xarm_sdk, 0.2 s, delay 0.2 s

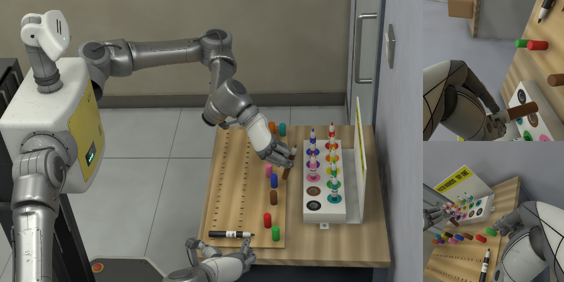R 521 -346 177, -27 91 -32, 93 16 -34, 104, tips 9 -10 133, 25 112 135, 6 113 135, -11 113 131. L 670 -26 147, 72 11 -69, -13 99 1, 6, tips 16 -33 134, 17 -64 136, 7 -47 77, -10 -44 69. Base. Camera 708 -1314 1269, -14 77 -63, 99 10 -10
right.set_servo_cartesian([521.1, -345.9, 176.6, -133.0, -62.1, 56.3])
right.set_gripper_position(850)
right.move_thumb(8.8, -10.0, 133.1)
right.move_index(24.9, 112.3, 134.9)
right.move_middle(6.5, 112.7, 135.3)
right.move_ring(-11.4, 113.1, 131.3)
left.set_servo_cartesian([669.5, -25.8, 147.5, 179.0, 46.7, -173.0])
left.set_gripper_position(51)
left.move_thumb(15.7, -33.3, 134.2)
left.move_index(17.1, -64.0, 135.7)
left.move_middle(6.7, -47.3, 77.1)
left.move_ring(-10.4, -44.2, 68.5)
base.move(0.0, 0.0, 0.0)

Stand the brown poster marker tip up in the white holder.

right.set_servo_cartesian([521.3, -346.1, 176.5, -133.0, -62.1, 56.3])
right.move_thumb(8.8, -9.9, 133.1)
right.move_index(24.9, 112.2, 134.9)
right.move_middle(6.5, 112.7, 135.4)
right.move_ring(-11.4, 113.0, 131.4)
left.set_servo_cartesian([724.4, -34.5, 124.3, 180.9, 62.1, -170.0])
left.set_gripper_position(0)
left.move_thumb(15.9, -35.5, 134.2)
left.move_index(17.5, -61.0, 135.2)
left.move_middle(6.7, -47.2, 77.0)
left.move_ring(-10.4, -44.3, 68.5)
base.move(-0.1, 0.0, 0.0)
